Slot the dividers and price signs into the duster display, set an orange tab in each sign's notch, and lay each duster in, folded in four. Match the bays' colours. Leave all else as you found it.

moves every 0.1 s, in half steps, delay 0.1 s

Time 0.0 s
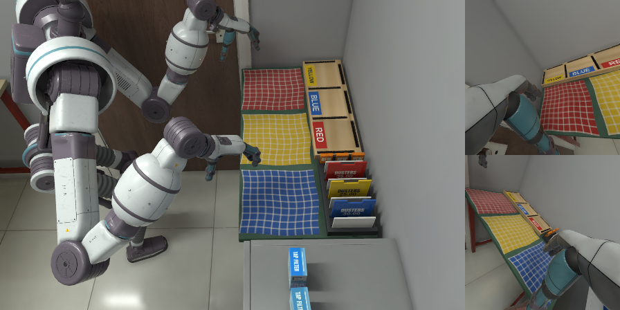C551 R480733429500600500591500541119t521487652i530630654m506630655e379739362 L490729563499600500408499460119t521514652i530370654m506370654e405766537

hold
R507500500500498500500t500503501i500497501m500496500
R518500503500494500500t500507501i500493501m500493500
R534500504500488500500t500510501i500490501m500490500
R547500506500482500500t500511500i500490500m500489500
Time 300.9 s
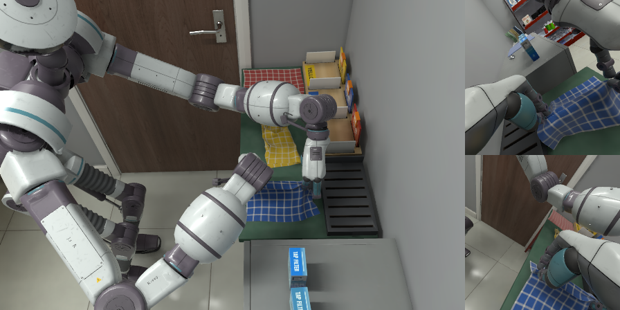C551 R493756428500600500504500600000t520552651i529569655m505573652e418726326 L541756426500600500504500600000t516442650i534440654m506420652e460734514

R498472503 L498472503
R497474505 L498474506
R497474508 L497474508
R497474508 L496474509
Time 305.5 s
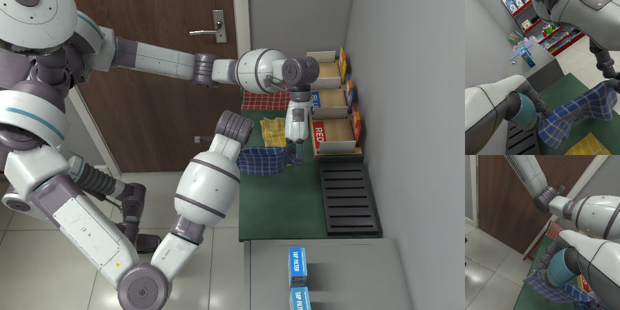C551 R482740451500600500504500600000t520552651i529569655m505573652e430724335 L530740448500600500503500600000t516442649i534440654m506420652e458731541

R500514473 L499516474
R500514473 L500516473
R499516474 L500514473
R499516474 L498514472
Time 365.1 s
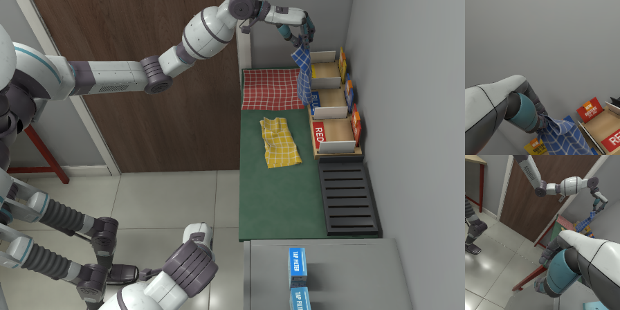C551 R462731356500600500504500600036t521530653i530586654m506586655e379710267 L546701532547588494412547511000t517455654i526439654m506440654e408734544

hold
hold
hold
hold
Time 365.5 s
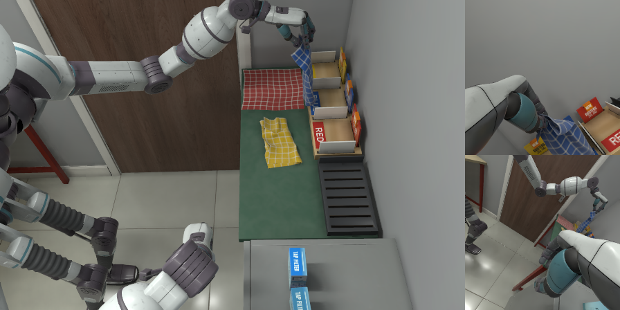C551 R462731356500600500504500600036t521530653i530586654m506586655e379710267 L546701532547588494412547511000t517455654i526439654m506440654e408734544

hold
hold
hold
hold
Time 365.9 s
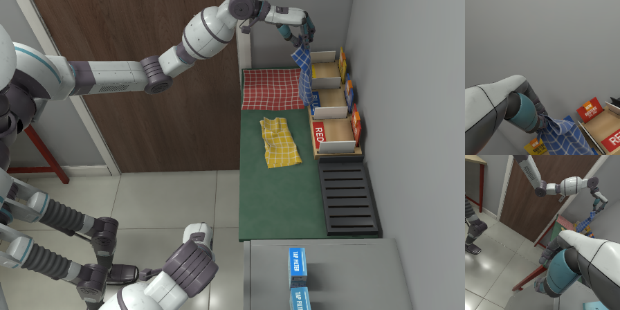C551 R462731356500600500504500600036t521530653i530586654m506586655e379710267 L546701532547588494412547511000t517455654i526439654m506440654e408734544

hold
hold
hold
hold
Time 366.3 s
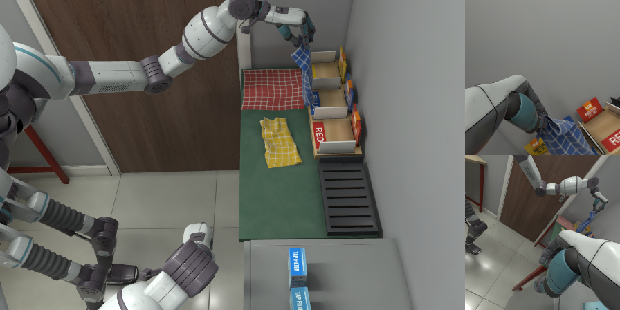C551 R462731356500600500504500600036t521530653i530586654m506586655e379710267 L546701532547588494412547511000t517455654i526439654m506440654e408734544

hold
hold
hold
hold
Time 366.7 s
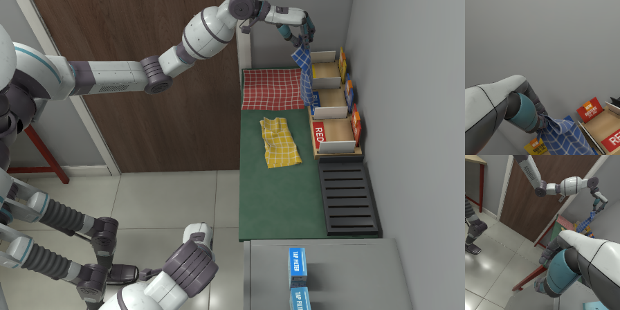C551 R462731356500600500504500600036t521530653i530586654m506586655e379710267 L546701532547588494412547511000t517455654i526439654m506440654e408734544

hold
hold
hold
hold
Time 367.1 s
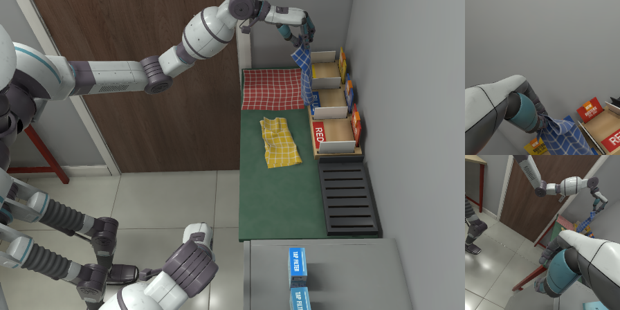C551 R462731356500600500504500600036t521530653i530586654m506586655e379710267 L546701532547588494412547511000t517455654i526439654m506440654e408734544

hold
hold
hold
hold
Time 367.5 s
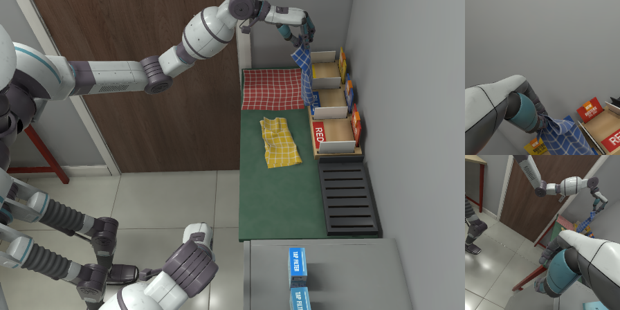C551 R462731356500600500504500600036t521530653i530586654m506586655e379710267 L546701532547588494412547511000t517455654i526439654m506440654e408734544

hold
hold
hold
hold
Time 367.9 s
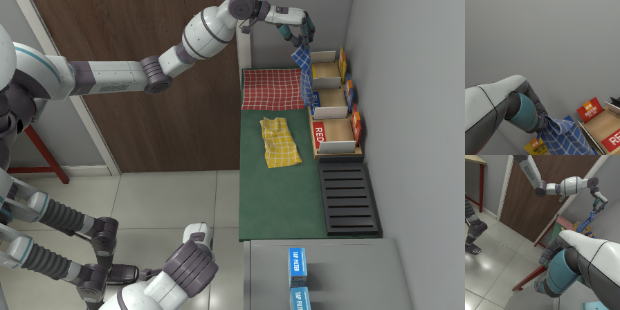C551 R462731356500600500504500600036t521530653i530586654m506586655e379710267 L546701532547588494412547511000t517455654i526439654m506440654e408734544

hold
L495502489
L489502477
L481502464500500497500
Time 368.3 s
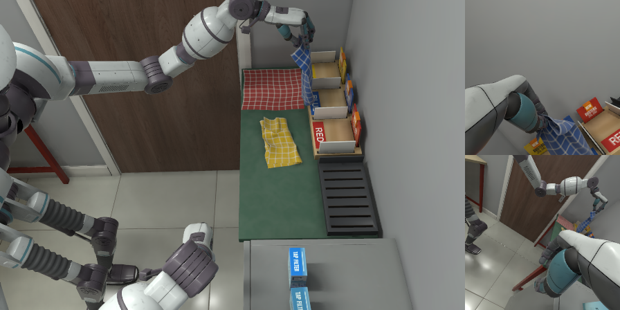C551 R462731357500600500504500600036t521530653i530586654m506586655e379710267 L546701531547588494412547511000t517455654i526439654m506440654e408734543

L475502453
L470504439500500497500
L467504432500500497500
L467506430498500496500
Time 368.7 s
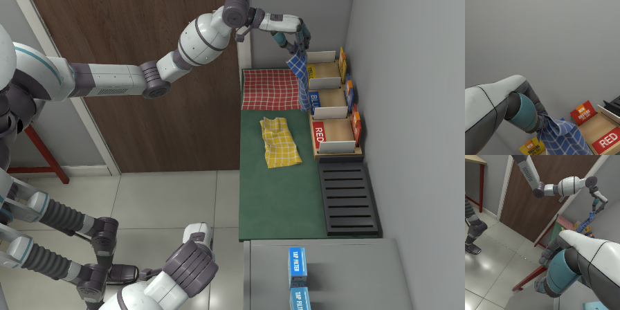C551 R462731357500600500504500600036t521530653i530586654m506586655e379710267 L541702521548587495413549511000t517455654i526439654m506440654e406739542

L467504430
L465504431500502497500
L465504431500502497500
L465506431500500497500
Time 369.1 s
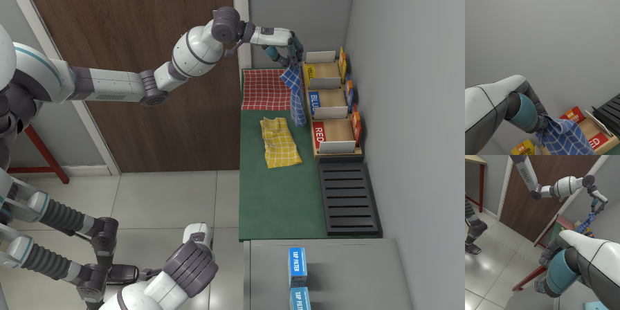C551 R462731356500600500504500600036t521530653i530586654m506586655e379710267 L534703506551586494415551511000t517455654i526439654m506440654e403746537

L467504430498500496500
L465504429498500496500
L465504431500500497500
L465504431500500497500
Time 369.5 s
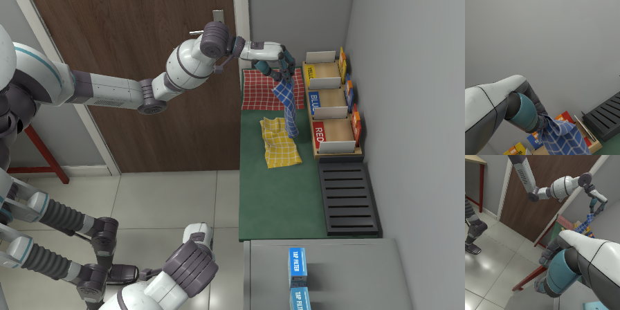C551 R462731356500600500504500600036t521530653i530586654m506586655e379710267 L527704491554584493416554510000t517455654i526439654m506440654e401752532

L465504431500500497500
L464504430500502497500
L463504432500502497500
L461506433499500494500
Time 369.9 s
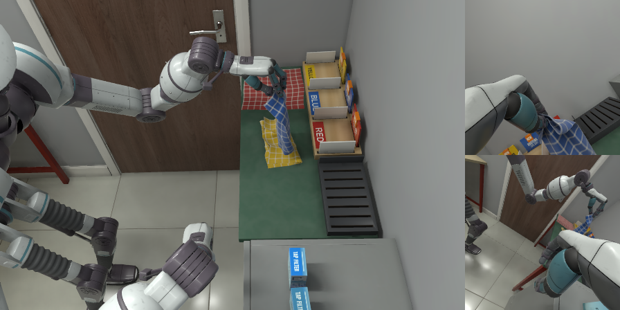C551 R462731356500600500504500600036t521530653i530586654m506586655e379710267 L519704476556583493418556511000t517455654i526439654m506440654e401757525

L458508438497500493500
L452510439497500493500
L448510441499500492500
L447510443500500490500
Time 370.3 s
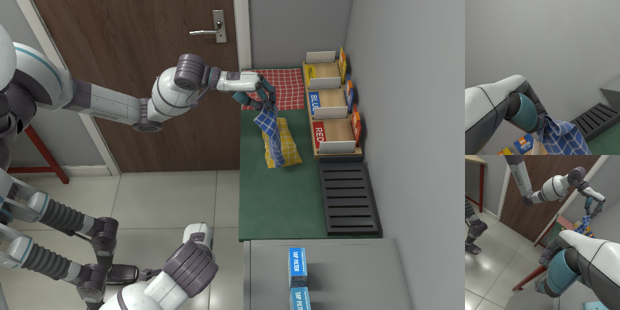C551 R462731356500600500504500600036t521530653i530586654m506586655e379710267 L510706462559580492420560510000t517455654i526439654m506440654e397763518

L445512446500500490500
L445512446499500492500
L445512446497500490500
L445512446498502489500
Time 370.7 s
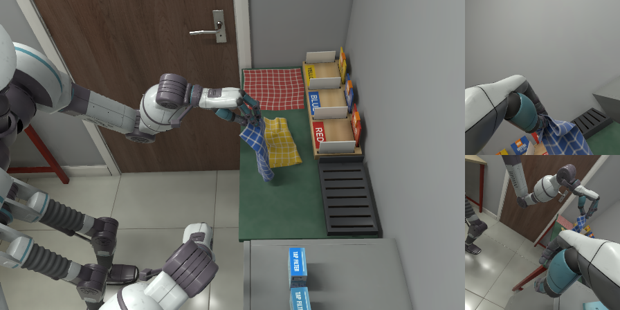C551 R462731356500600500504500600036t521530653i530586654m506586655e379710267 L499708450565575492425566509000t517455654i526439654m506440654e390771511

L445514446500502490500
L445514449500500490500
L444518451497500490500
L445524456498500489500
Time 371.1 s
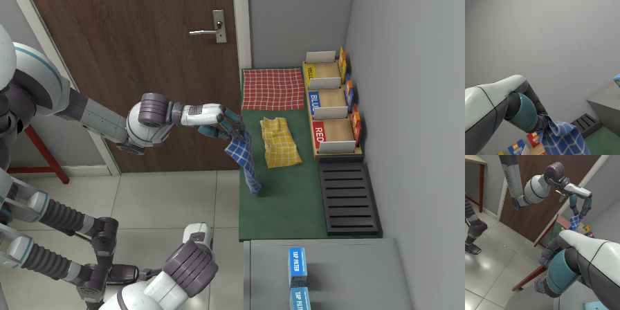C551 R462731356500600500504500600036t521530653i530586654m506586655e379710267 L487711438571570491431571509000t517455654i526439654m506440654e381778503

L447532465500500490500
L451542472499500492500
L459550481497500493500e417524503
L469560488e420518512
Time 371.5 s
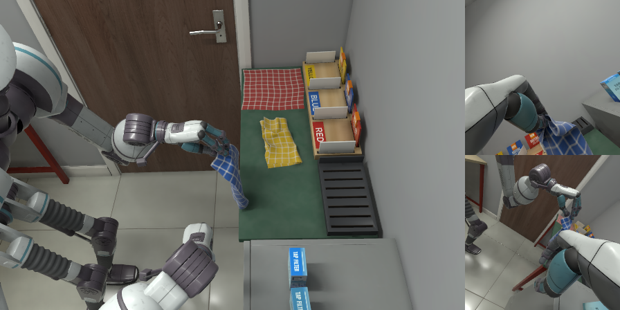C551 R462731356500600500504500600036t521530653i530586654m506586655e379710267 L476717430576565490436576508000t517455654i526439654m506440654e365785498

L480566493e425512513
L488572496500500503500e432508513
L494574498502500504500
L498570499501500506500
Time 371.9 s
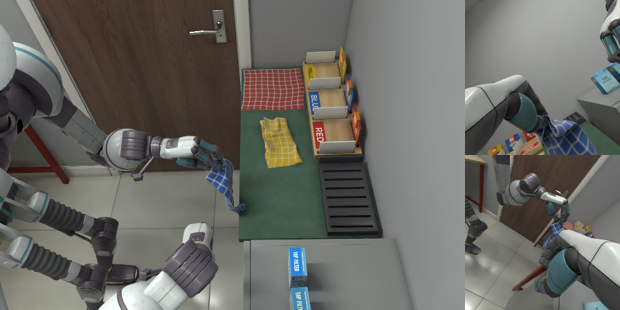C551 R462731357500600500504500600036t521530653i530586654m506586655e379710267 L471731428576564490437577508000t517455654i526439654m506440654e349788501

L500560500501500506500
L500546500
L500532500
L500516500
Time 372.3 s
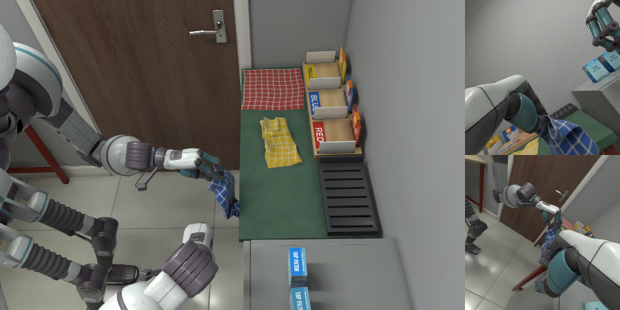C551 R462731356500600500504500600036t521530653i530586654m506586655e379710267 L470744428574566491434575508000t517455654i526439654m506440654e340789502

hold
L500500500499500502500
hold
hold
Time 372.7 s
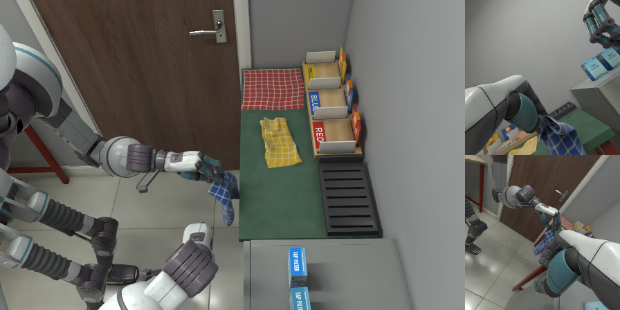C551 R462731356500600500504500600036t521530653i530586654m506586655e379710267 L470746428574567491434575508000t517455654i526439654m506440654e338789502

hold
hold
hold
L501500498
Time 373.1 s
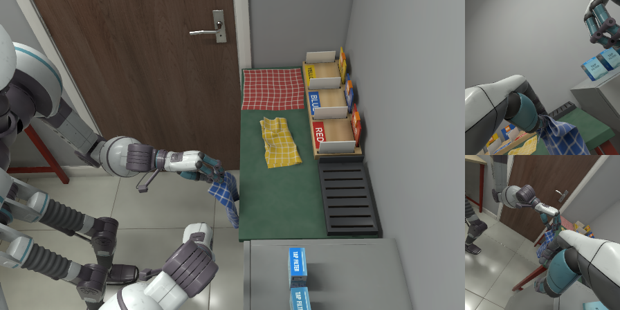C551 R462731356500600500504500600036t521530653i530586654m506586655e379710267 L470746428574567490434574508000t517455654i526439654m506440654e339789501

hold
hold
hold
hold
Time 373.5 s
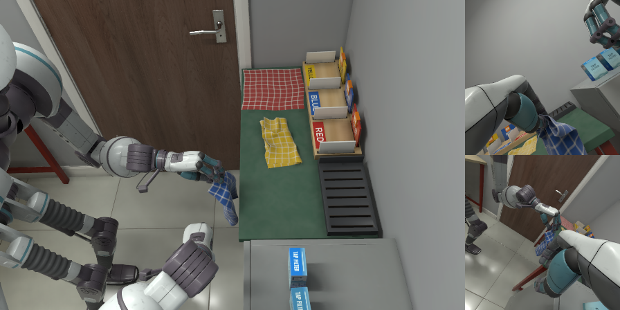C551 R462731356500600500504500600036t521530653i530586654m506586655e379710267 L471746428574567490434574508000t517455654i526439654m506440654e339789501

hold
hold
hold
hold
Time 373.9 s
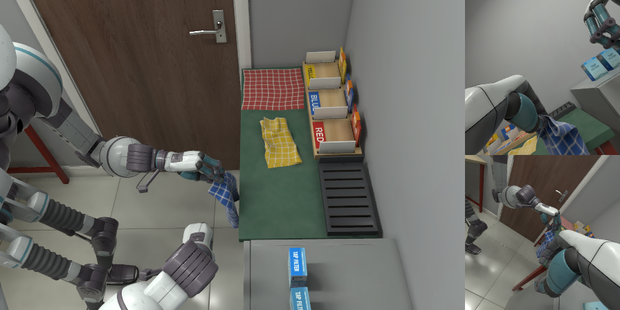C551 R462731356500600500504500600036t521530653i530586654m506586655e379710267 L470746428574567490434574508000t517455654i526439654m506440654e339789501

hold
hold
hold
hold
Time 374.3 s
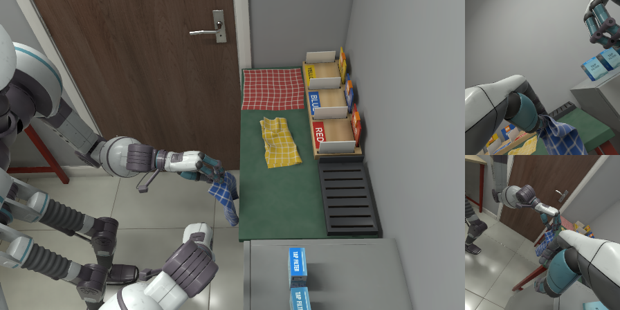C551 R462731356500600500504500600036t521530653i530586654m506586655e379710267 L470746428574567490434574508000t517455654i526439654m506440654e339789501

hold
hold
hold
hold
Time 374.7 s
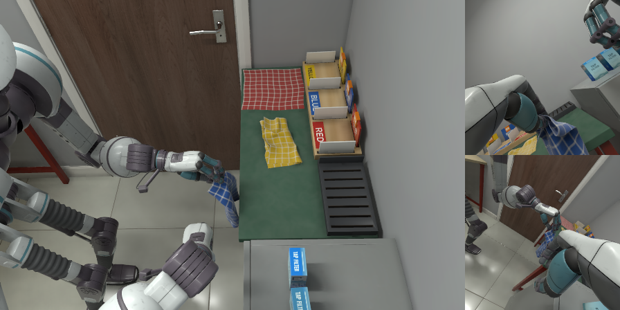C551 R462731356500600500504500600036t521530653i530586654m506586655e379710267 L470746428574567490434574508000t517455654i526439654m506440654e339789501

hold
hold
hold
hold
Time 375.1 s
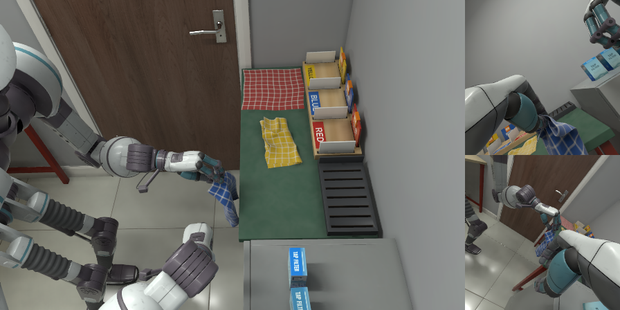C551 R462731356500600500504500600036t521530653i530586654m506586655e379710267 L470746428574567490434574508000t517455654i526439654m506440654e339789501

hold
hold
hold
hold
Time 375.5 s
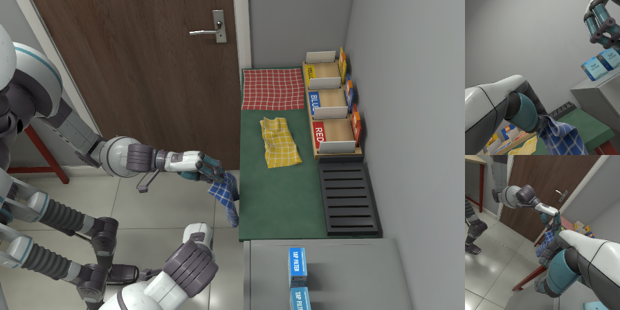C551 R462731356500600500504500600036t521530653i530586654m506586655e379710267 L470746428574567490434574508000t517455654i526439654m506440654e339789501

hold
hold
hold
hold
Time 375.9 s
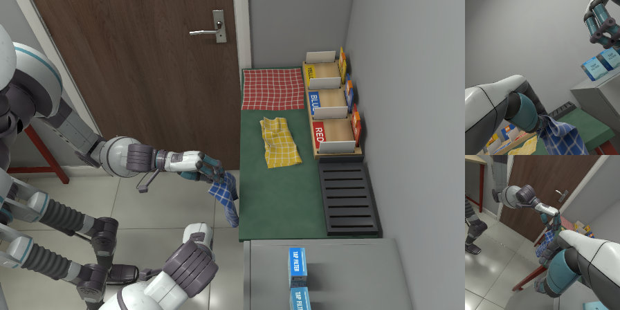C551 R462731356500600500504500600036t521530653i530586654m506586655e379710267 L470746428574567490434574508000t517455654i526439654m506440654e339789501

hold
hold
hold
hold
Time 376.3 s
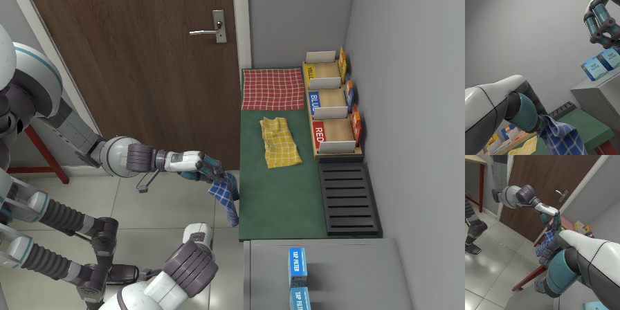C551 R462731356500600500504500600036t521530653i530586654m506586655e379710267 L470746428574567490434574508000t517455654i526439654m506440654e339789501

hold
hold
hold
hold
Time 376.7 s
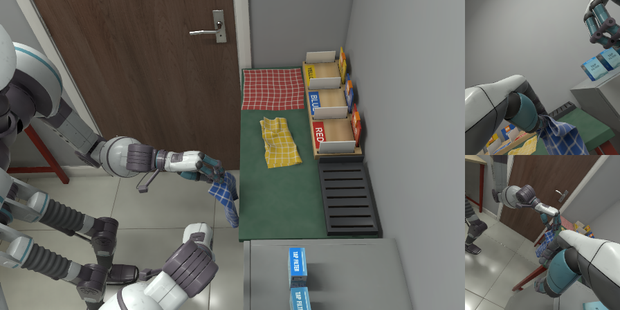C551 R462731356500600500504500600036t521530653i530586654m506586655e379710267 L470746428574567490434574508000t517455654i526439654m506440654e339789501

hold
hold
hold
hold
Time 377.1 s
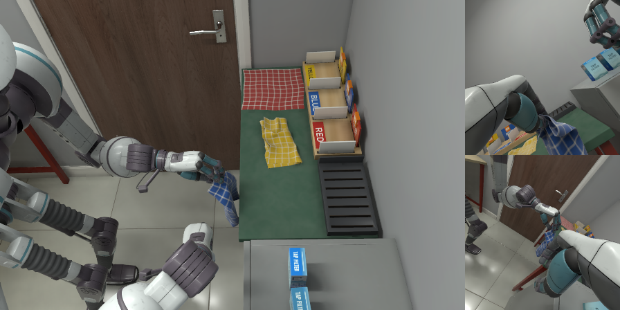C551 R462731356500600500504500600036t521530653i530586654m506586655e379710267 L470746428574567490434574508000t517455654i526439654m506440654e339789501

L501504498
L503510500502500501500
L506518499
L507522500500502503500
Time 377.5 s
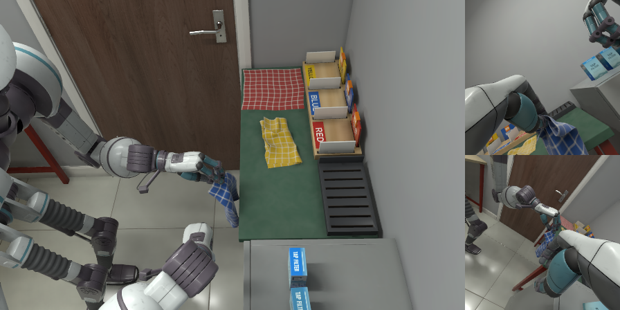C551 R462731356500600500504500600036t521530653i530586654m506586655e379710267 L471747428573567491433574508000t517455654i526439654m506440654e339789501

L507528500e499498512
L510532500500500503500e497498508
L512534501502500504500
L513530499501500506500
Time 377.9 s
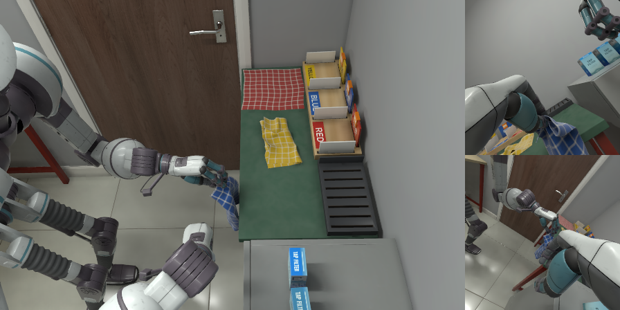C551 R462731357500600500504500600036t521530653i530586654m506586655e379711267 L472754428572569491432573509000t517455654i526439654m506440654e338789503

L516530499501500506500
L518524498500500507500
L523522499500500510500
L527518500502500511500
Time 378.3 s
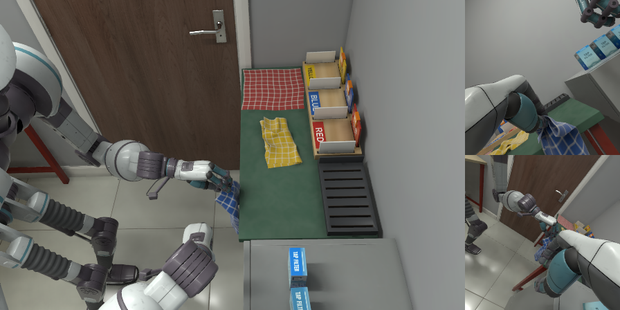C551 R462731356500600500504500600036t521530653i530586654m506586655e379710267 L476760428569572491429570509000t517455654i526439654m506440654e339789502

L532514500504500512500
L533512499502500514500
L534510497501500516500e556492501
L536510498501500516500
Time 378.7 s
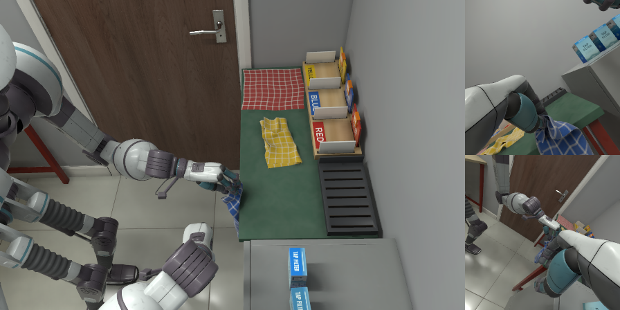C551 R462731356500600500504500600036t521530653i530586654m506586655e379710267 L482763428562578492423563510000t517455654i526439654m506440654e348788502

L536506498502500514500
L537504497502500514500
L537502497502500514500
L537502497502500514500
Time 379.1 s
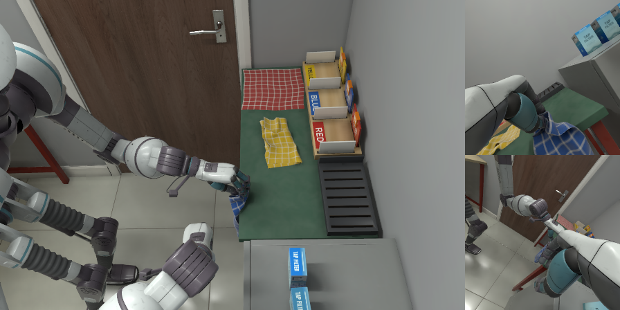C551 R462731357500600500504500600036t521530653i530586654m506586655e379710267 L489765427554584493417554511000t517455654i526439654m506440654e360786501

L537500499502500514500
L537498499501500513500
L538500498501500513500e553482494
L538500498502500514500e553482494
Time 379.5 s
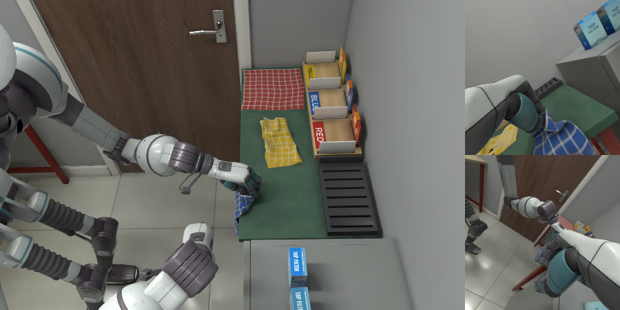C551 R462731356500600500504500600036t521530653i530586654m506586655e379710267 L497766427545589495411545512000t517455654i526439654m506440654e371784498

L538500498502500514500
L538500498501500513500
L538498498502500511500
L538498498502500511500
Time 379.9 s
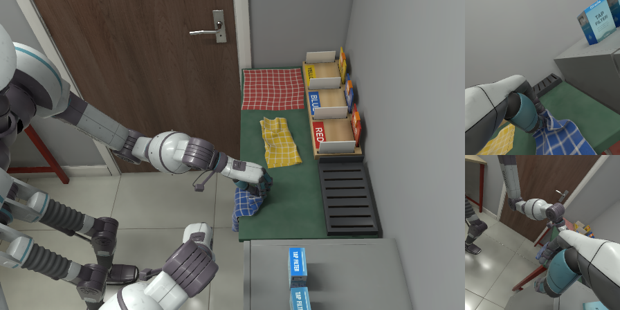C551 R462731356500600500504500600036t521530653i530586654m506586655e379710267 L505766426535593496407536512000t517455654i526439654m506440654e382780495

L537498497501500513500
L537500497502502514500e554468507
L534500497502502511500e555464519
L530500502501500508500e544468517
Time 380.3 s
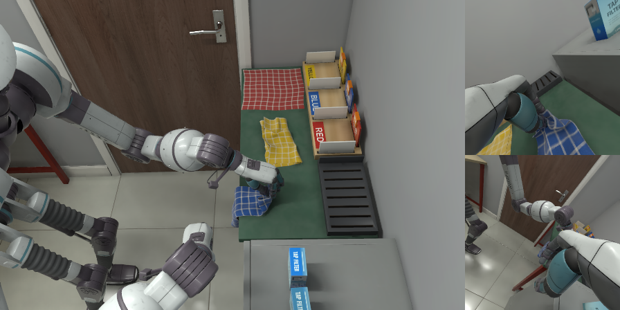C551 R462731356500600500504500600036t521530653i530586654m506586655e379710267 L512766426526596497404527513000t517455654i526439654m506440654e392774493

L522500501500500507500e529480504
L516496499501500506500e520488497
Le510494497
hold
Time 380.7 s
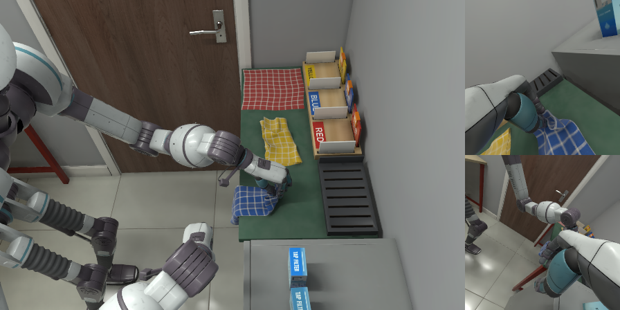C551 R462731357500600500504500600036t521530653i530586654m506586655e379710267 L517766426521598498403521513000t517455654i526439654m506440654e400769495

hold
hold
hold
hold
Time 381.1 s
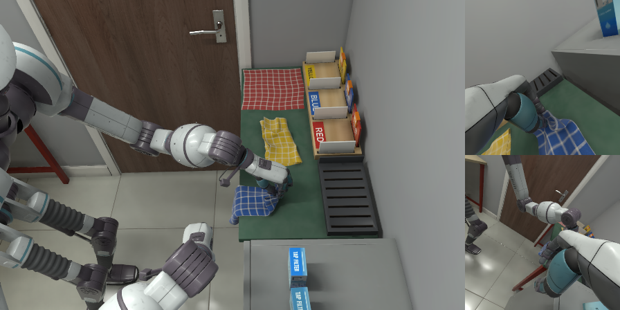C551 R462731357500600500504500600036t521530653i530586654m506586655e379710267 L517766426521598498403521513000t517455654i526439654m506440654e400769495

hold
hold
hold
hold
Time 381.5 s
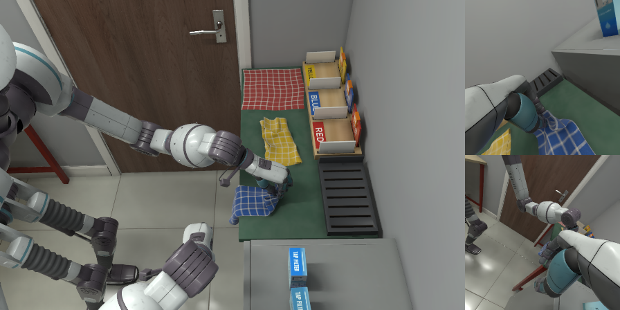C551 R462731356500600500504500600036t521530653i530586654m506586655e379710267 L517766426521598498403521513000t517455654i526439654m506440654e400769495

hold
hold
hold
L503500500
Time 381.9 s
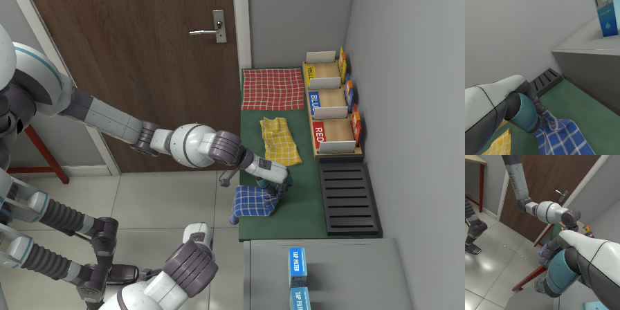C551 R462731356500600500504500600036t521530653i530586654m506586655e379710267 L517766426521598498403521513000t517455654i526439654m506440654e400769495

L506500499
L510500500
L512500501
L513500499
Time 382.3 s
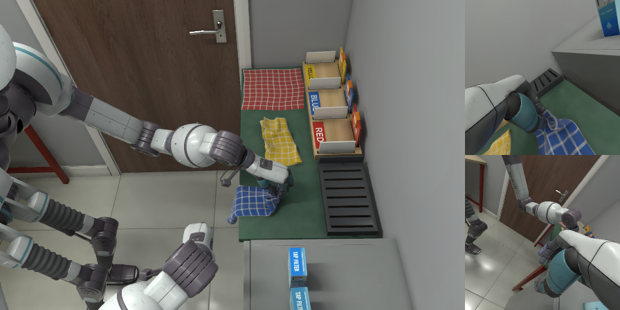C551 R462731356500600500504500600036t521530653i530586654m506586655e379710267 L519766426521598498403521513000t517455654i526439654m506440654e401769495

L513500499498500499500
L516500499
L517500500
L516500499500498500500
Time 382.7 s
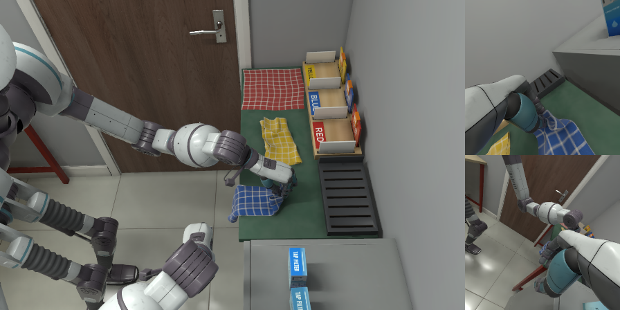C551 R462731356500600500504500600036t521530653i530586654m506586655e379710267 L522766426521598497403521513000t517455654i526439654m506440654e402768494

L513500499
L508500499
L504500501
L502500501
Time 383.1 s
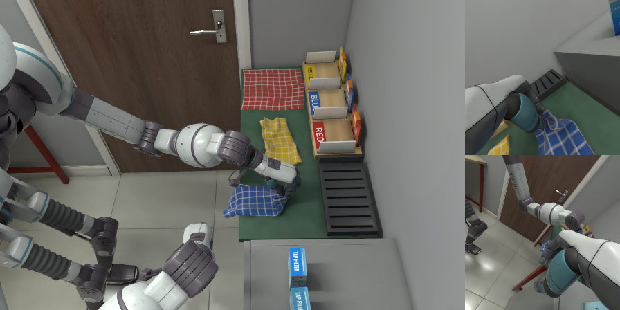C551 R462731356500600500504500600036t521530653i530586654m506586655e379710267 L524766426521598497403521512000t517455654i526439654m506440654e404767493

L502500501
hold
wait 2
L496496499500500497500
L493492500499500494500
